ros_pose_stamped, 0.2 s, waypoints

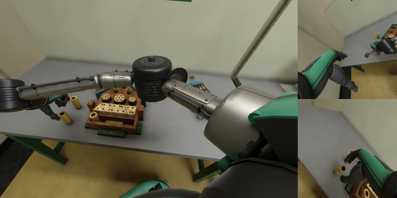R 532 133 99, 1 -1 -100, 97 -24 1, 52, tips 15 13 125, 24 80 126, 7 80 125, -10 40 66, -22 39 60. L 410 331 396, 0 0 -100, -99 16 0, 96, tips 15 12 123, 21 -106 124, 4 -106 125, -13 -107 122, -28 -104 102. Base. Head -28 43. Camera 114 -38 505, 58 -34 -74, -46 -88 4
right_pose: {position: {x: 0.5316, y: 0.1328, z: 0.0994}, orientation: {x: 0.788, y: 0.616, z: 0.003, w: 0.007}}
right_gripper: {position: 0.0516}
right_thumb: {thumb_x: 0.0149, thumb_y: 0.0131, thumb_z: 0.1248}
right_index: {index_x: 0.0238, index_y: 0.0798, index_z: 0.1258}
right_middle: {middle_x: 0.0066, middle_y: 0.0797, middle_z: 0.1252}
right_ring: {ring_x: -0.0098, ring_y: 0.0404, ring_z: 0.0661}
right_little: {little_x: -0.0217, little_y: 0.0389, little_z: 0.0596}
left_pose: {position: {x: 0.4098, y: 0.3308, z: 0.3963}, orientation: {x: -0.647, y: 0.762, z: -0.001, w: 0.000}}
left_gripper: {position: 0.0960}
left_thumb: {thumb_x: 0.0151, thumb_y: 0.0120, thumb_z: 0.1231}
left_index: {index_x: 0.0211, index_y: -0.1057, index_z: 0.1242}
left_middle: {middle_x: 0.0040, middle_y: -0.1062, middle_z: 0.1253}
left_ring: {ring_x: -0.0125, ring_y: -0.1069, ring_z: 0.1215}
left_little: {little_x: -0.0281, little_y: -0.1044, little_z: 0.1022}
base: {forward: 0.0000, left: 0.0000, turn_left: 0.000}
head: {pan: -0.486, tilt: 0.750}

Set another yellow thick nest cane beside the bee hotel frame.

right_pose: {position: {x: 0.5306, y: 0.1322, z: 0.1402}, orientation: {x: 0.788, y: 0.615, z: 0.000, w: 0.000}}
right_gripper: {position: 0.0517}
right_thumb: {thumb_x: 0.0150, thumb_y: 0.0131, thumb_z: 0.1248}
right_index: {index_x: 0.0238, index_y: 0.0792, index_z: 0.1258}
right_middle: {middle_x: 0.0066, middle_y: 0.0798, middle_z: 0.1252}
right_ring: {ring_x: -0.0098, ring_y: 0.0405, ring_z: 0.0663}
right_little: {little_x: -0.0216, little_y: 0.0387, little_z: 0.0592}
left_pose: {position: {x: 0.4096, y: 0.3308, z: 0.3964}, orientation: {x: -0.647, y: 0.762, z: -0.001, w: 0.001}}
base: {forward: 0.0000, left: -0.0001, turn_left: 0.000}
